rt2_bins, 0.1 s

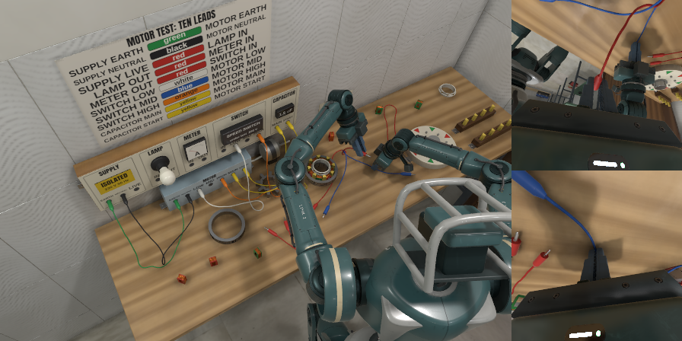R 591 -75 14, 16 20 -97, -78 63 0, 2. L 525 33 208, -33 -42 -85, 79 -62 1, 12. Base. Camera -273 408 1288, 56 -2 -83, -4 -100 -1

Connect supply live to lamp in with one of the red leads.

0 128 128 128 128 128 128 255 133 124 142 125 130 146 255 128 128 128
